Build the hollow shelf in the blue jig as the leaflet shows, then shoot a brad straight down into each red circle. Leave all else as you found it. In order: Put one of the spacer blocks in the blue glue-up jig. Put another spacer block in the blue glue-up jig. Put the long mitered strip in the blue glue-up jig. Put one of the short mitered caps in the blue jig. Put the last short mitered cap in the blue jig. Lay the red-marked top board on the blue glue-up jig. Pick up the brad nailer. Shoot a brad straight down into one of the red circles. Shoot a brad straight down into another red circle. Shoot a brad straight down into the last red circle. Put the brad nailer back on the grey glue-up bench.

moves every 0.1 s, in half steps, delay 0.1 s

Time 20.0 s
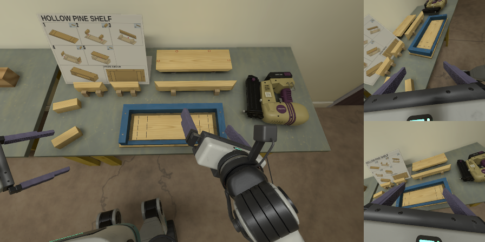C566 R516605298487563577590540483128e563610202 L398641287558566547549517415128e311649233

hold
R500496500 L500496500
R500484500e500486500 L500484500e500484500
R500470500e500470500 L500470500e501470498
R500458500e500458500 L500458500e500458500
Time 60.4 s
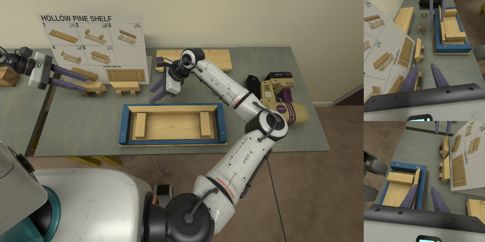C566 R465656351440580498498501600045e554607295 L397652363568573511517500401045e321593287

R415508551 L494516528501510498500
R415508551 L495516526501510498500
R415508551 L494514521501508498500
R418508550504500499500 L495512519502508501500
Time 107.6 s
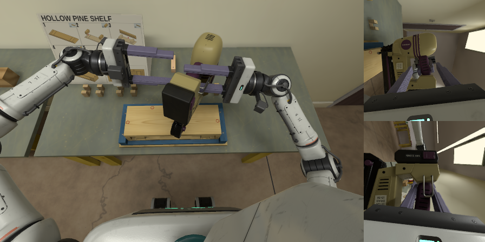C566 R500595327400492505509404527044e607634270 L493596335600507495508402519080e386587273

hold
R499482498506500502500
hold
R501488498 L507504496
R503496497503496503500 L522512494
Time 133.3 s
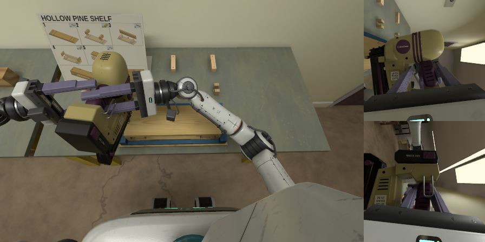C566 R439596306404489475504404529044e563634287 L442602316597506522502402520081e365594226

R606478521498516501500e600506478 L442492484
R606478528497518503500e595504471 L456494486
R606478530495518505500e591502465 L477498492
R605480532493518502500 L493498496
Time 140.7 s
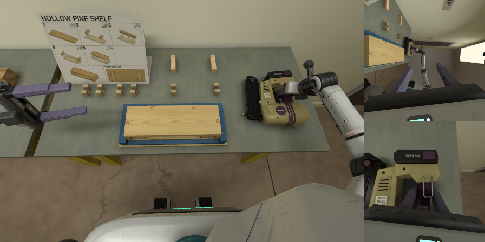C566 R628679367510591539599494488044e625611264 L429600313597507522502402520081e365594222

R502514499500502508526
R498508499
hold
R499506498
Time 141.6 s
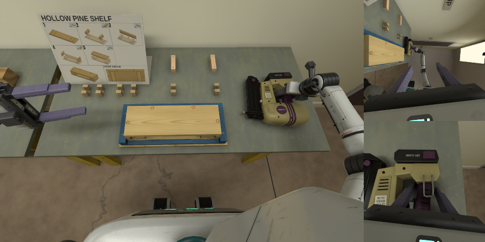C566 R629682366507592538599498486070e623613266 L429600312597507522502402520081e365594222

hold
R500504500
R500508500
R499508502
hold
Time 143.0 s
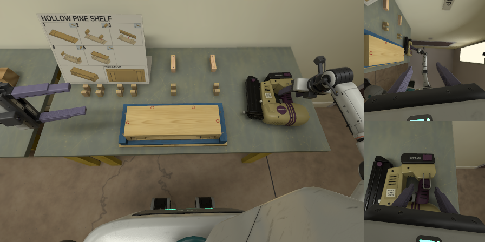C566 R628668362507592538599498486070e627608262 L429600312597507522502402520081e365594222

R496438478
R498454485
R498472491
R499486496
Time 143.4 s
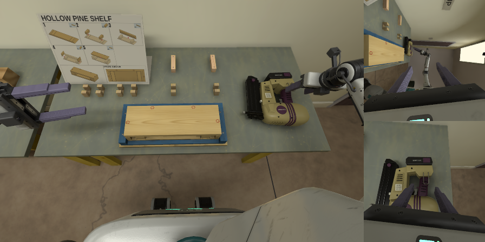C566 R628656357507592538599498486070e630604258 L429600312597507522502402520081e365594222

hold
R500498500
hold
hold
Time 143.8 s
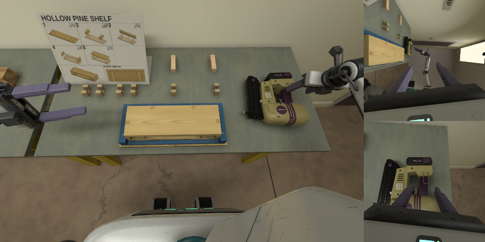C566 R628655357507592538599498486070e631603257 L429600312597507522502402520081e365594222

hold
hold
hold
hold
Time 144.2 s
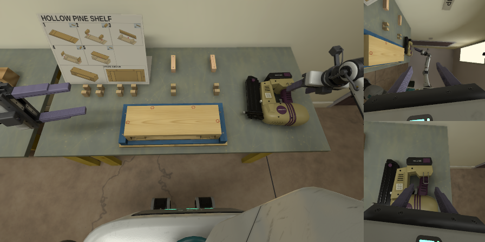C566 R628655357507592538599498486070e631603258 L429600312597507522502402520081e365594222

hold
hold
hold
hold
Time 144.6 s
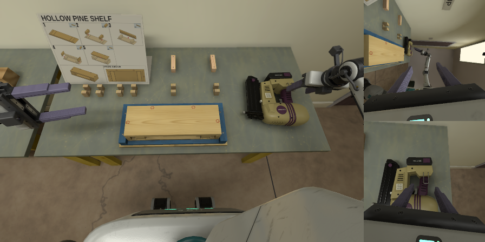C566 R628655357507592538599498486070e631603258 L429600312597507522502402520081e365594222

done
